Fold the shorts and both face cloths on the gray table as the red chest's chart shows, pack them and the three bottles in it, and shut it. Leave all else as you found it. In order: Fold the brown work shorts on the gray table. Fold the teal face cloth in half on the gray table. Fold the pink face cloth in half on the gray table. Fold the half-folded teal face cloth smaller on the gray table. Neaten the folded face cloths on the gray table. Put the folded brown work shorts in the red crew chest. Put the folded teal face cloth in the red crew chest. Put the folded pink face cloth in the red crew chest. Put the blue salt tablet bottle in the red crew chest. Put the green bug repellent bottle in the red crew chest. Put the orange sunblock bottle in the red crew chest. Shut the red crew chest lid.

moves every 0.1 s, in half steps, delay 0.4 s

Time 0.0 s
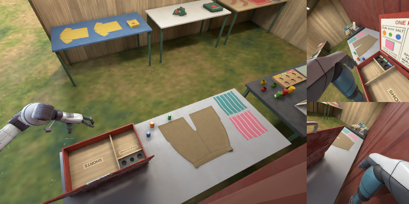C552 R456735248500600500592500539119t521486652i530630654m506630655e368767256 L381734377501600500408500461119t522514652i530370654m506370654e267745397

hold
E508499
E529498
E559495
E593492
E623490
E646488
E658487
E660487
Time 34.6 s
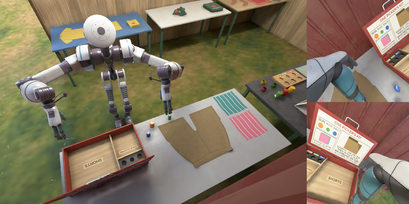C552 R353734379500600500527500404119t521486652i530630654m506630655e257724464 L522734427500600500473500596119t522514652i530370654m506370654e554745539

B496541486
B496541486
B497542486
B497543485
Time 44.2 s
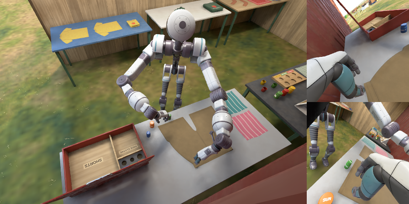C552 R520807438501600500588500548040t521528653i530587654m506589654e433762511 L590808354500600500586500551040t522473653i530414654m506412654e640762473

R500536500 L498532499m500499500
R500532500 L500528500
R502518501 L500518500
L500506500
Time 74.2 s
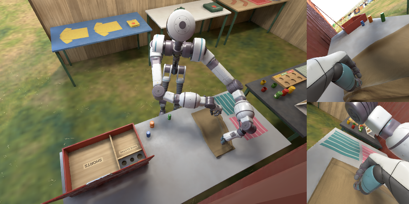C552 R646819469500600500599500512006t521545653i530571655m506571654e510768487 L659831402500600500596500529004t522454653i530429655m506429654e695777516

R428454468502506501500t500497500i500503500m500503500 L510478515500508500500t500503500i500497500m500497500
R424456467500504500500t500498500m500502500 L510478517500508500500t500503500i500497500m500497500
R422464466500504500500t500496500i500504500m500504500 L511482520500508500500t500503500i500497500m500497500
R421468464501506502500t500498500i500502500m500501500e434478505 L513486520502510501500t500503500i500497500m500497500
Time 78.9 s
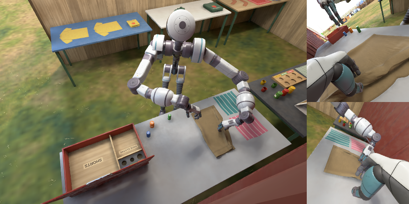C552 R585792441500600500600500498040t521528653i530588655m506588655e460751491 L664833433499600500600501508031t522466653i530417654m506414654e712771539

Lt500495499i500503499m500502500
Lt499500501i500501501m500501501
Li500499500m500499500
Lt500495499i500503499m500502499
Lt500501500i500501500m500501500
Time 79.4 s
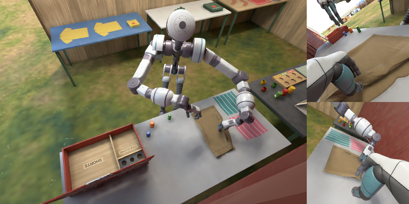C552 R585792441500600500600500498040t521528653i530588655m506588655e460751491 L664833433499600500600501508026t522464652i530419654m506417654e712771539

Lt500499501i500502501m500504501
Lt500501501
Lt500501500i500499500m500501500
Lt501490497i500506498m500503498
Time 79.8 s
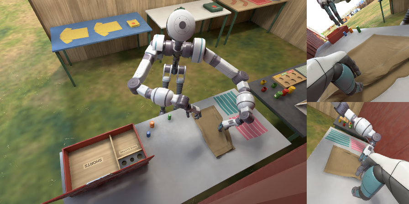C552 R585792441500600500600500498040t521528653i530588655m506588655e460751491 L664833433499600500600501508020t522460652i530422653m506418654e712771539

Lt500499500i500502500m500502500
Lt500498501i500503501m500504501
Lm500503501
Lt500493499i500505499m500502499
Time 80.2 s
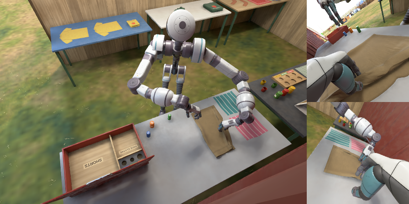C552 R585792441500600500600500498040t521528653i530588655m506588655e460751491 L664833433499600500600501508019t521461653i530423655m506421655e712771539

Lt502481494i500513496m500506497
Lt502479493i500514495m500507497
Lt502485494
Lt502483493i499512495m500505498
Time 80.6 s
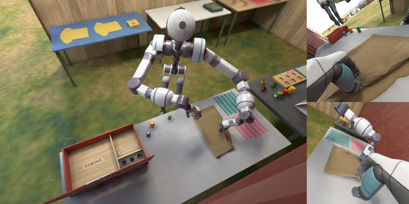C552 R585792441500600500600500498040t521528653i530588655m506588655e460751491 L664833433499600500600501508013t522458653i530426655m506424655e712771539

Lt503475489i499517493m501507498
Lt503474488i499518492
Li499519492
Lt503473488i499520492m500506497
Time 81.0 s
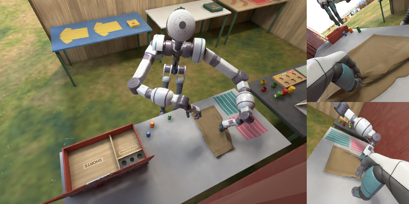C552 R585792441500600500600500498040t521528653i530588655m506588655e460751491 L664833433499600500600501508000t522450651i530431654m506430652e712771539

hold
Lm500507497
Lt503473488i497521491
Li497521491
Lt503473488
Li501522491
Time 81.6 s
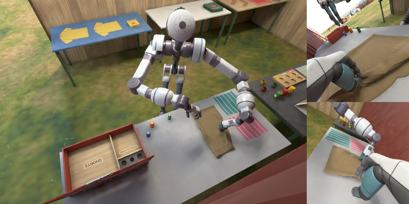C552 R585792441500600500600500498040t521528653i530588655m506588655e460751491 L664833433499600500600501508000t523449651i532430654m506434652e712771539

hold
Lm500505498
Lt502473488m500505498
hold
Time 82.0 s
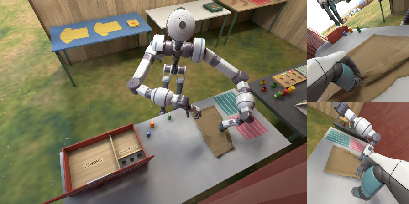C552 R585792441500600500600500498040t521528653i530588655m506588655e460751491 L664833433499600500600501508000t522449651i530430654m506434652e712771539

L500498500t502473488m501505498
L500492500i495522491
L500484500
L500480500t502472487m500506497
L500478500
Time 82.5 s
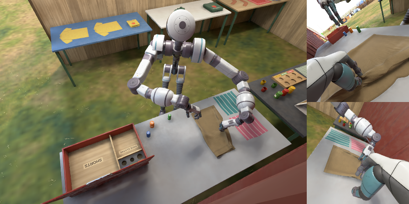C552 R585792441500600500600500498040t521528653i530588655m506588655e460751491 L664833433499600500600501508000t523448651i534430655m506435652e712771539

L502476501
L502474501
L504474501
L504472501
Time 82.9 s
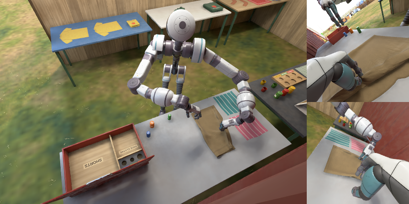C552 R585792441500600500600500498040t521528653i530588655m506588655e460751491 L664830433499600500600500508000t523447651i536432655m506435652e713769539

L506472500
L508470500
L510470501
L514472502
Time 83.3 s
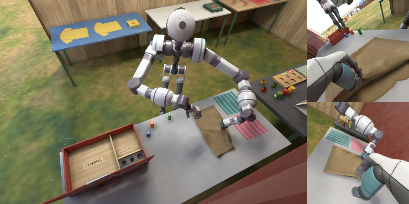C552 R585792441500600500600500498040t521528653i530588655m506588655e460751491 L665825433500600500600500508000t523447651i536432655m506435652e714767539

L518474503
L522482504
L526492505
L528506506
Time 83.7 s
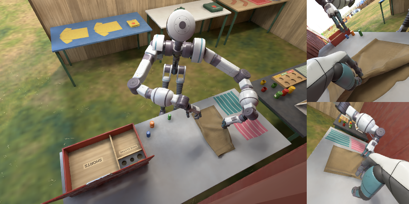C552 R585792441500600500600500498040t521528653i530588655m506588655e460751491 L667819433499600500600501508000t523447651i536432655m506435652e715764540

L526514505
L522522504
L517526505
L513526504e501498502
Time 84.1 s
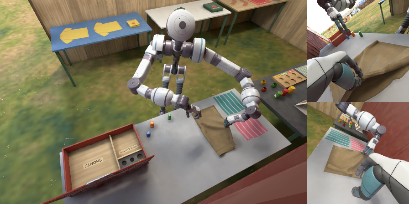C552 R585792441500600500600500498040t521528653i530588655m506588655e460751491 L670816434499600500600501508000t523447651i536432655m506435652e716762541

L512526503
L510524503
L506526502
L506522502
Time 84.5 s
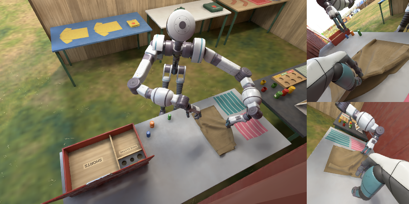C552 R585792441500600500600500498040t521528653i530588655m506588655e460751491 L675821435499600500600501507000t522447651i536432655m506435652e717762542

L506520502
L506518502
L504518501
L502514501
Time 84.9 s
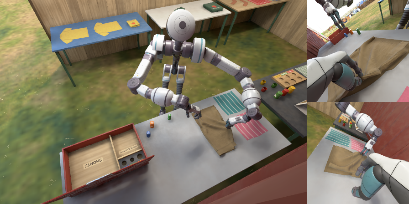C552 R585792441500600500600500498040t521528653i530588655m506588655e460751491 L677826435499600500600501508000t522447651i536432655m506435652e716764542

hold
L500500500
hold
hold
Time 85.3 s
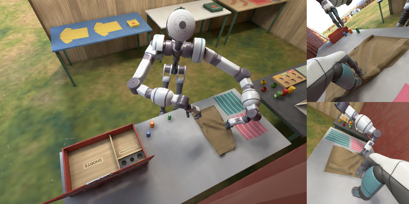C552 R585792441500600500600500498040t521528653i530588655m506588655e460751491 L678829436499600500600501508000t522447651i536432655m506435652e716765543

hold
L497502503
L494502507
L492502508
L491502510
L490506512
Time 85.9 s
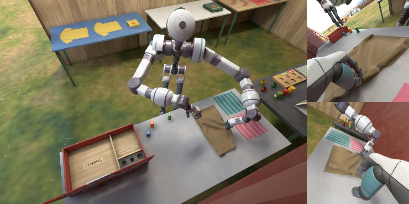C552 R585792441500600500600500498040t521528653i530588655m506588655e460751491 L678830436499600500600501508000t522447651i536432655m506435652e716765543

L490506512
L490504512
L490504512
L491504510
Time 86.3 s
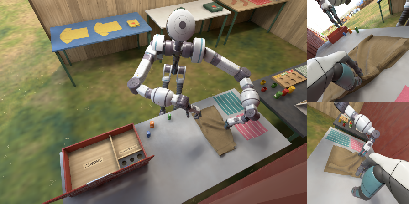C552 R585792441500600500600500498040t521528653i530588655m506588655e460751491 L676831438500600500600500508000t522447651i536432655m506435652e717764544

L492504508
Lt502481492i493516493m501503499
Lt500496498i494506497m500498501
L500500500t500507501i496498499m500494502
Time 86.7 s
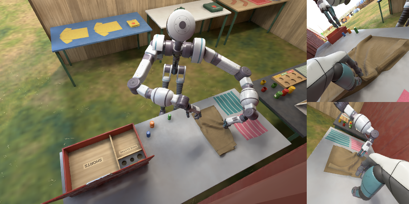C552 R585792441500600500600500498040t521528653i530588655m506588655e460751491 L674832440500600500600500508000t522447651i536432655m506435652e718763546

Lt501509502i497497500m500494502
Lt502509502i497497500m500495501
Li498496501
Lt500505500i500496500m500496500
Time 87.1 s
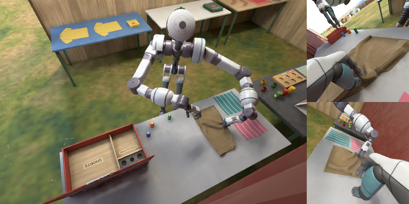C552 R585792441500600500600500498040t521528653i530588655m506588655e460751491 L673832441500600500600500508000t520448651i532431655m506433653e718763547

hold
Lm500498500
Li500498500m500499500
Lt500503500i500496500m500497500
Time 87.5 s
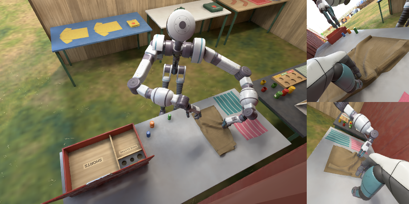C552 R585792441500600500600500498040t521528653i530588655m506588655e460751491 L673832441499600500600501508010t522457653i529427655m506427654e718763547

hold
hold
Lt500502500i500498500m500498500
Lt500504500i500496500m500496500
Li500497500
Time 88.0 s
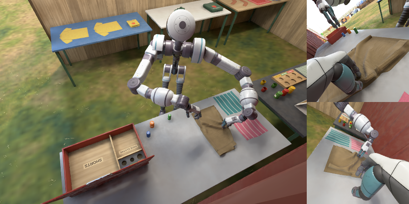C552 R585792441500600500600500498040t521528653i530588655m506588655e460751491 L673832441499600500600501508018t522461653i530423654m506423654e718763547

hold
Lt500502500i500499500m500498500
Lt500504500i500496500m500496500
hold
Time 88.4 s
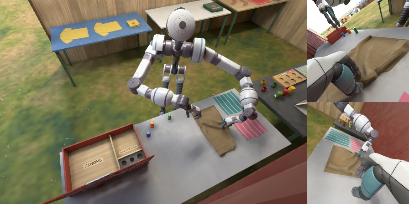C552 R585792441500600500600500498040t521528653i530588655m506588655e460751491 L673832441499600500600501508025t521464653i530419654m506419654e718763547

hold
L500498500
L502488501
L504476501t500501500i500499500m500499500
L508466500
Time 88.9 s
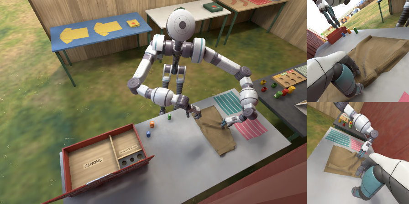C552 R585792441500600500600500498040t521528653i530588655m506588655e460751491 L673832441499600500600501508034t521469653i530415654m506414654e718763547

L513462499
L515456498t500501500
L518454495t500501500i500499500m500499500
L523454492
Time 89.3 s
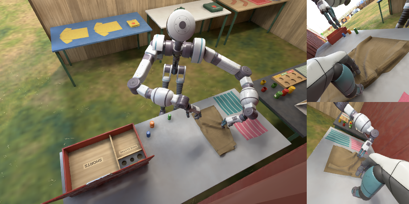C552 R585792441500600500600500498040t521528653i530588655m506588655e460751491 L674829441499600500600501508036t521470653i530414655m506414654e719761547

L527456491t500501500
L529460492
L532462490t500501500i500499500m500499500e502484492
L530466488e501486490
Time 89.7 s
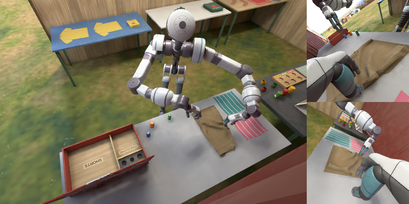C552 R585792441500600500600500498040t521528653i530588655m506588655e460751491 L677821440499600500600501508037t521471653i530413655m506413654e720758547

L528470487
L526478489
L522482489
L514490494
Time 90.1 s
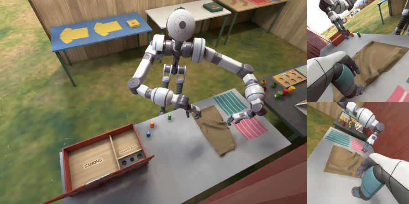C552 R585792441500600500600500498040t521528653i530588655m506588655e460751491 L683813439499600500600501508039t521471653i530412655m506412654e720755546

L504496499
hold
hold
R512500508500496500500t500499500i500501500m500501500 L494502492500498500500t501501500
